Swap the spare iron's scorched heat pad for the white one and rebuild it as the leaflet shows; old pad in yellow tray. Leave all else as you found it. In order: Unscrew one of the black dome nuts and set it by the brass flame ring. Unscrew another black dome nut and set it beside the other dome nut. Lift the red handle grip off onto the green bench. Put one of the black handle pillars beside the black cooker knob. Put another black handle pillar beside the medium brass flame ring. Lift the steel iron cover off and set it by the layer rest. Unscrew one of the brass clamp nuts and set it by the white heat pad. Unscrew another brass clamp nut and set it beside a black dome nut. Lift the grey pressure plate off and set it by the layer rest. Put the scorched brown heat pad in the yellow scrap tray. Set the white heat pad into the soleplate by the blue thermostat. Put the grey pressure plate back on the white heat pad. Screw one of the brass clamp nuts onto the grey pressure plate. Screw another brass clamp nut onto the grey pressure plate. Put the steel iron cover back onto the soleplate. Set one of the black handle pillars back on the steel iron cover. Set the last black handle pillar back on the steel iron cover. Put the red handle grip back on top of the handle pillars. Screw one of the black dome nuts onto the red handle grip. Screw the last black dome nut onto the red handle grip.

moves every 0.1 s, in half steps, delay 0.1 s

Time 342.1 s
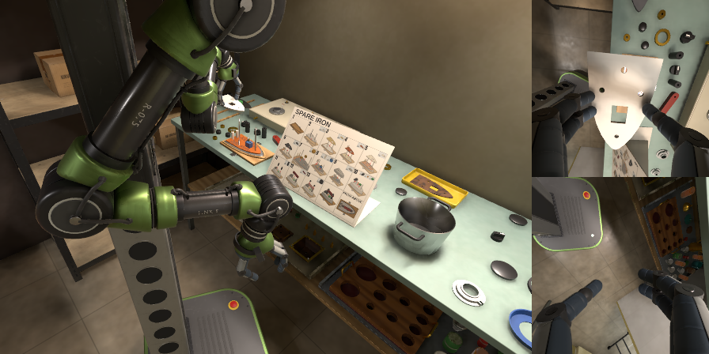C536 R509665378529595511589469534050t500466646i512532647m488532647e431585347 L467633567500600500572500569063t500539645i512457646m488460647e455609475

R500562500e502554500 L500560500e500552496
R500560500e502554500 L500558500e500552496
R500554500e502552500 L500554500e500552498
R500552500e500552500 L500550498e500552500
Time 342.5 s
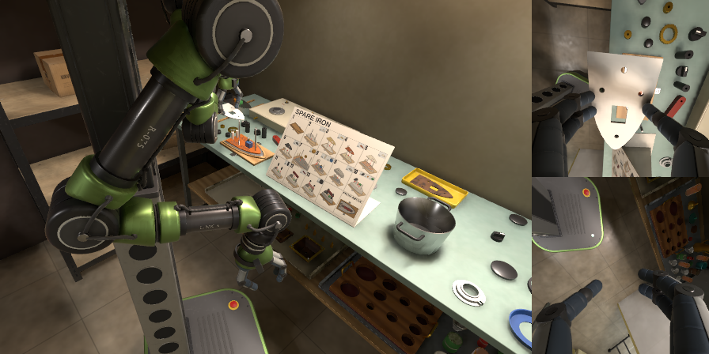C536 R509677378529595511589469534050t500466646i512532647m488532647e431595347 L467644567500600500572500569063t500539645i512457646m488460647e455620475

R500548498e500552500 L500548498e500552502
R500538498e498550500 L500536498e500552506
R500522498 L500520500
hold
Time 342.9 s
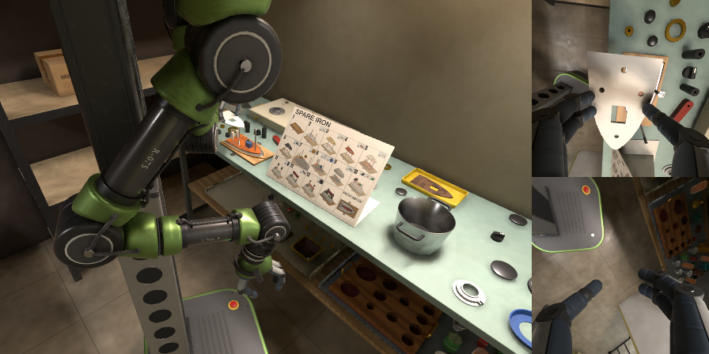C536 R509684378529595511589469534050t500466646i512532647m488532647e431602347 L467651567500600500572500569063t500539645i512457646m488460647e455627475

hold
hold
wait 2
L496498498498500498500
L492496498496498496500
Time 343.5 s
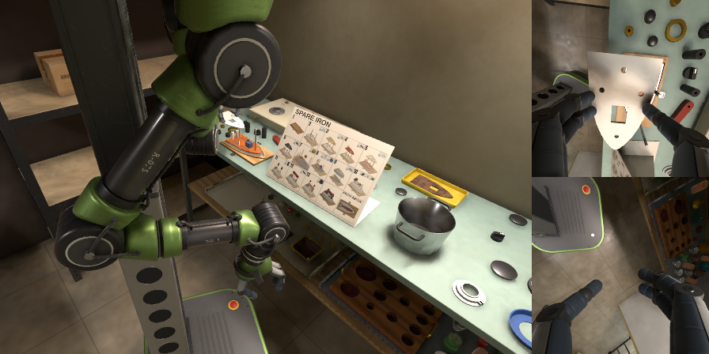C536 R509684378529595511589469534050t500466646i512532647m488532647e431604347 L467651567500600500572500569063t500539645i512457646m488460647e455629475

L492496498
hold
L500500498498500500500
hold
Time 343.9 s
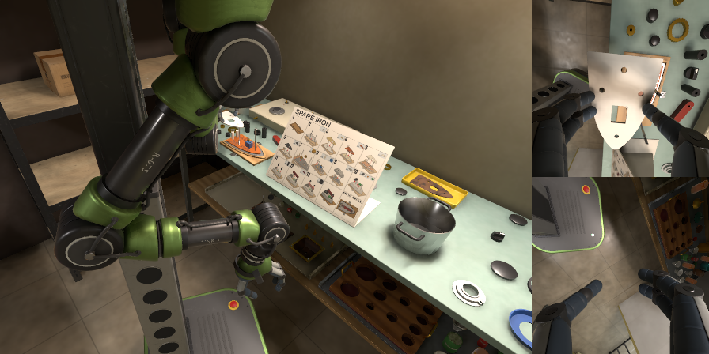C536 R509684378529595511589469534050t500466646i512532647m488532647e431604347 L466651567502600498571500570063t500539645i512457646m488460647e455629476

hold
hold
L512500503
L526502505
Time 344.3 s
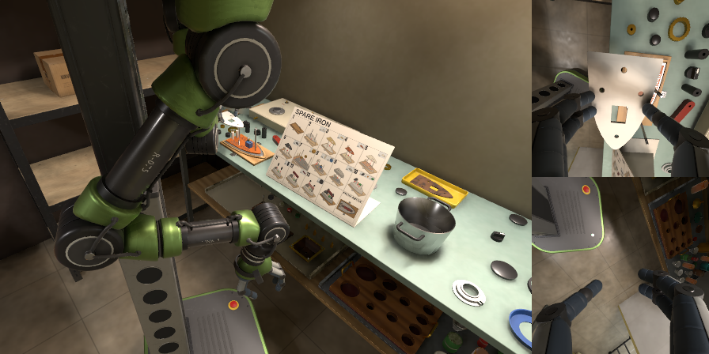C536 R509684378529595511589469534050t500466646i512532647m488532647e431604347 L467651567502600497571500570063t500539645i512457646m488460647e455629476

L550504511
L565506513
L575508516
L573508516500500498500
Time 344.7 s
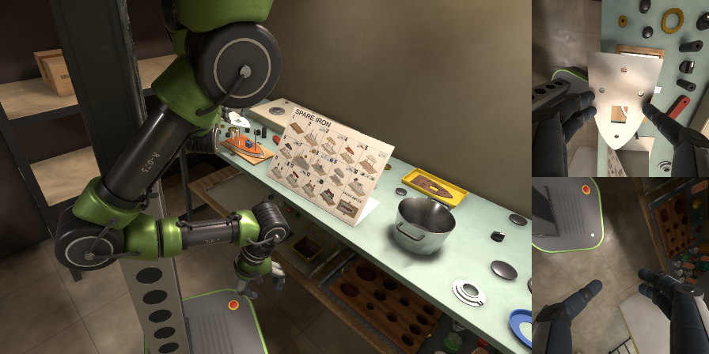C536 R509684378529595511589469534050t500466646i512532647m488532647e431604347 L477652569502600497571501570063t500539645i512457646m488460647e455629479

L559506513
L542504508
L522504503
L508506500
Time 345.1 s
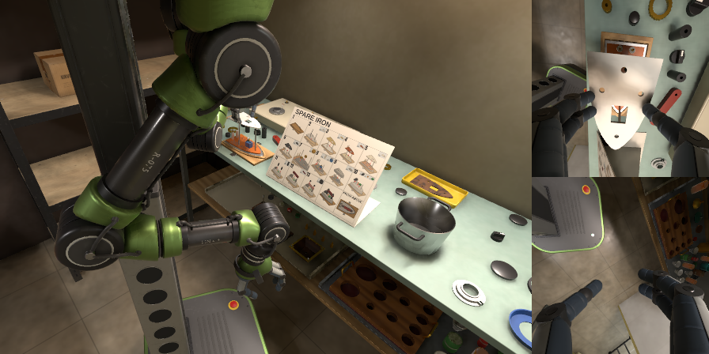C536 R509684378529595511589469534050t500466646i512532647m488532647e431604347 L485653571502600497571500570063t500539645i512457646m488460647e456628481

L502508500
L500508498
L500508498
L500508498
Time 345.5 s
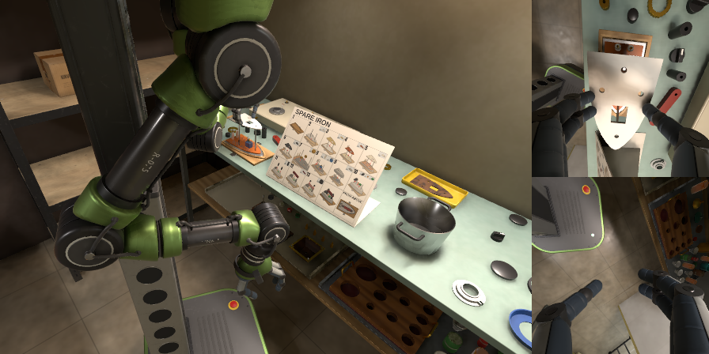C536 R509684378529595511589469534050t500466646i512532647m488532647e431604347 L485655571503600497571500570063t500539645i512457646m488460647e456629481

L500510500
L500510500
hold
hold
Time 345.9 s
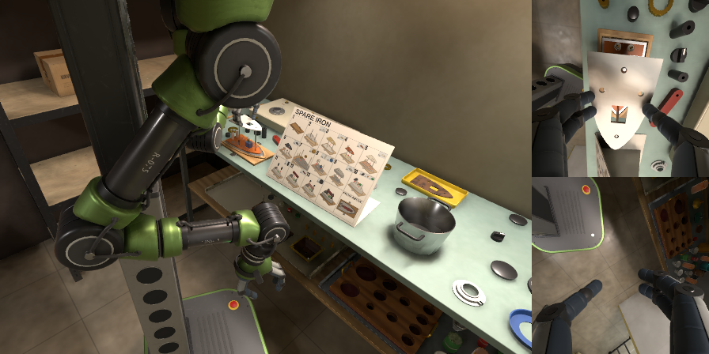C536 R509684378529595511589469534050t500466646i512532647m488532647e431604347 L485656571503600497571500570063t500539645i512457646m488460647e456629480

hold
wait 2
L500516498
L500534498
L498552498
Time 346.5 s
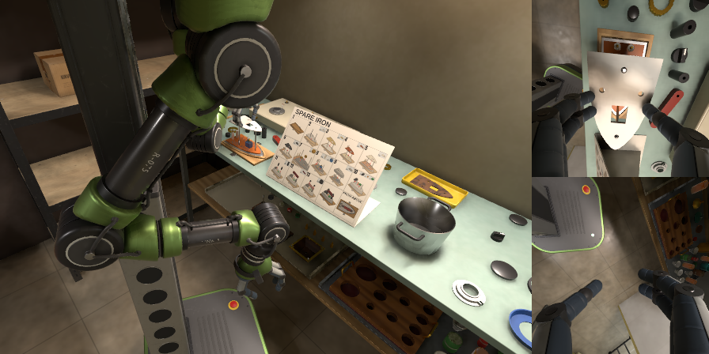C536 R509684378529595511589469534050t500466646i512532647m488532647e431604347 L485659571503600497571500570063t500539645i512457646m488460647e456629479

L500560498
L500564498
L500564498
L500558500
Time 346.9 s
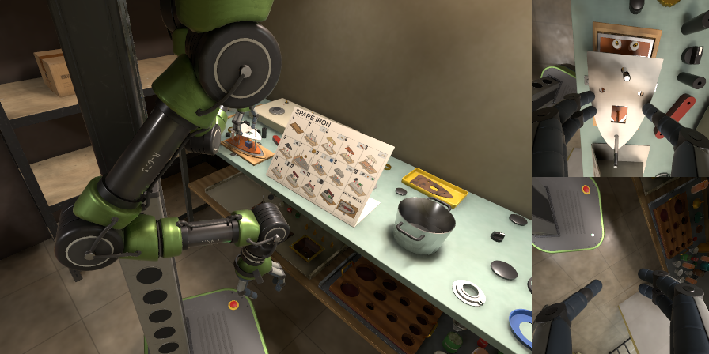C536 R509684378529595511589469534050t500466646i512532647m488532647e431604347 L485670571503600497571500570063t500539645i512457646m488460647e455629477

L500548500
L500530500
hold
hold
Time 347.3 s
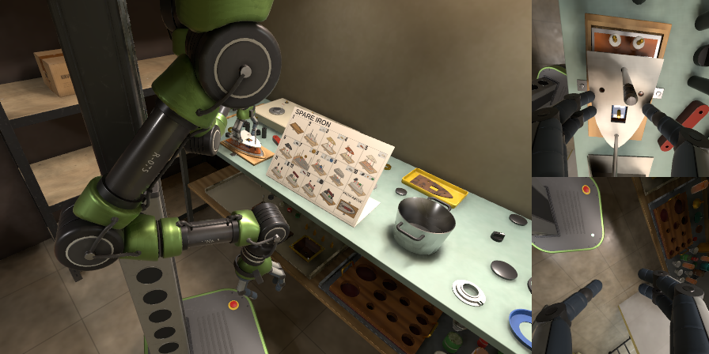C536 R509684378529595511589469534050t500466646i512532647m488532647e431604347 L485676571503600497571500570063t500539645i512457646m488459647e455629476

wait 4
L500502498
L500504498
L500508498
L500508498
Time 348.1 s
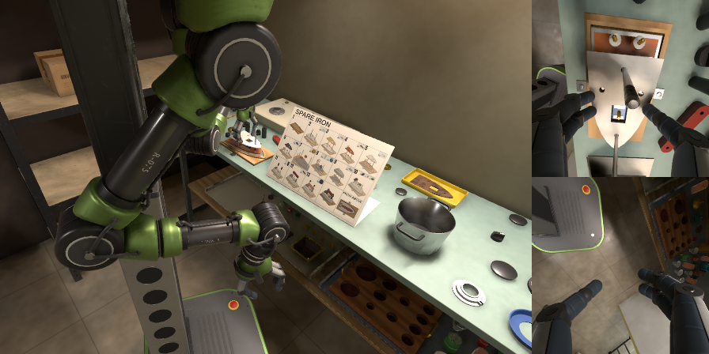C536 R509684378529595511589469534050t500466646i512532647m488532647e431604347 L485677571503600497571500570063t500539645i512457646m488459647e455629476

hold
hold
hold
hold
hold
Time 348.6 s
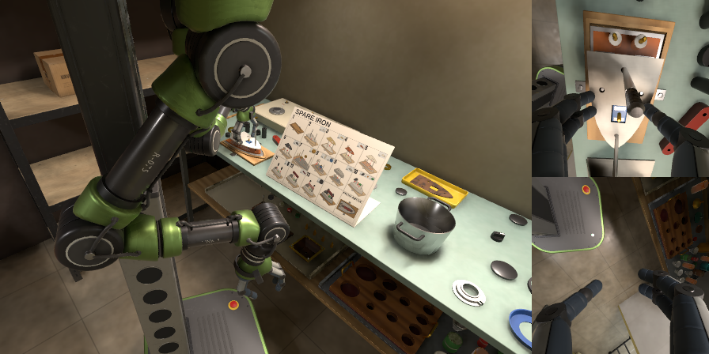C536 R509684378529595511589469534050t500466646i512532647m488532647e431604347 L485678571503600497571500570063t500539645i512457646m488459647e455629476

L500508500
L500516500
L500522500
L500520498
L500518498
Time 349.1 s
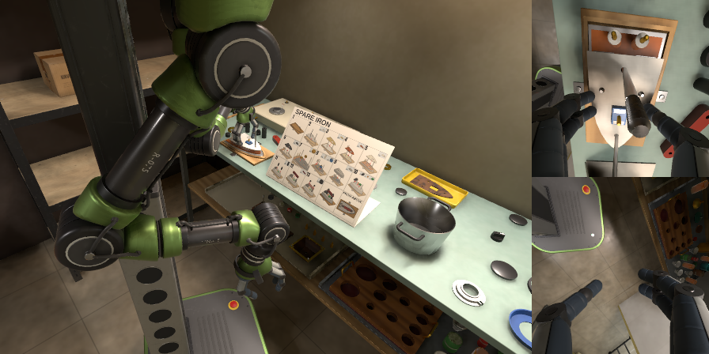C536 R509684378529595511589469534050t500466646i512532647m488532647e431604347 L485680571503600497571500570063t500539645i512457646m488459647e455629476

L500514498
L500510500
hold
hold
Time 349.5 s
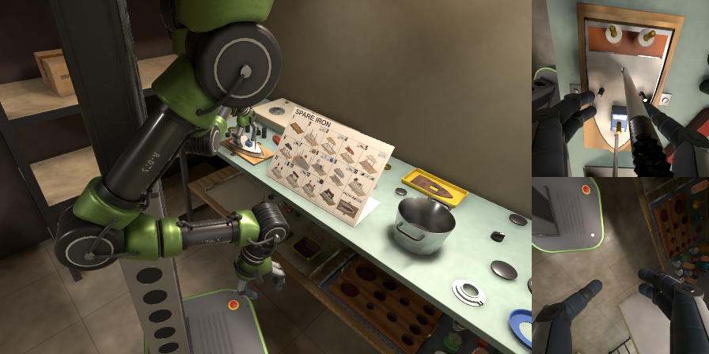C536 R509684378529595511589469534050t500466646i512532647m488532647e431604347 L485683571503600497571500570063t500539645i512457646m488459647e455629475

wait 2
Lt500483497i500515499m500514498
Lt500497501i500504501m500503500
Lt500512501i500491500m500489500
L500498498t500518501i500487500m500485500
L500484498t500521500i500484500m500483500
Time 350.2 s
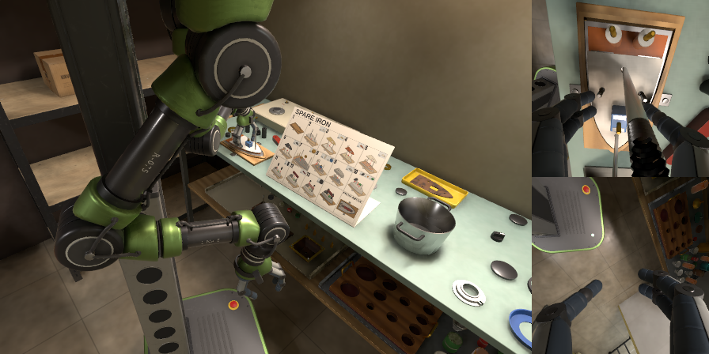C536 R509684378529595511589469534050t500466646i512532647m488532647e431604347 L485683571502600497571500570069t500543646i512456647m488456647e455629476

L498464500t500513499i500489499m500491499
L492444508t500504499i500496499
L481436517t500501500i500499500m500498500
L456442538
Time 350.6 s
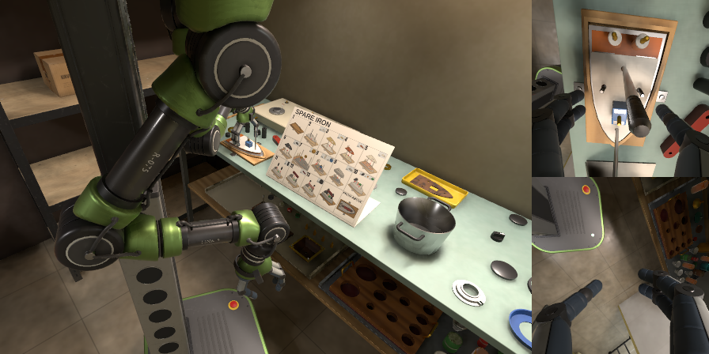C536 R509684378529595511589469534050t500466646i512532647m488532647e431604347 L485678571503600497571500570098t500559645i512443646m488444647e455629476

L431454560m500499500
L412472578502498502500
L401486585
L399498587502498502500
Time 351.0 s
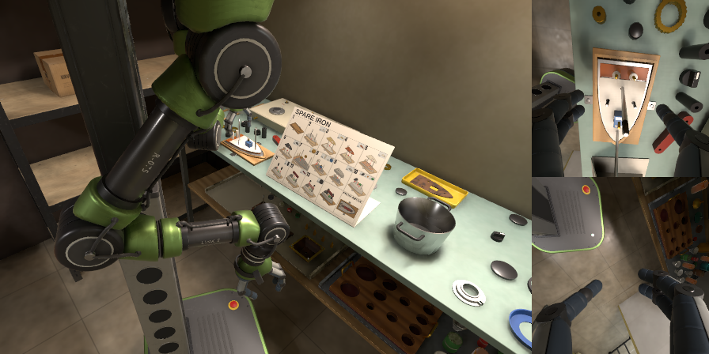C536 R509684378529595511589469534050t500466646i512532647m488532647e431604347 L475670580503600498571500570099t500559646i512442647m488443647e455628484

L397504589502498502500
L399510587
L399512587502498502500
L399516585502498502500
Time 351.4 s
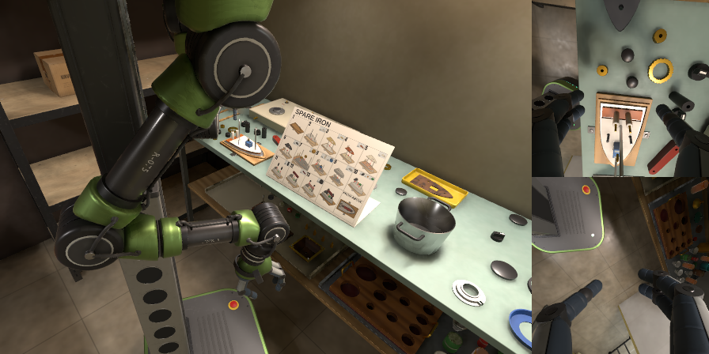C536 R509684378529595511589469534050t500466646i512532647m488532647e431604347 L455671598502600498570500571099t500559646i512442647m488443647e451624503

L399518585
L399520585502498502500
L401520585
L406520581502498502500
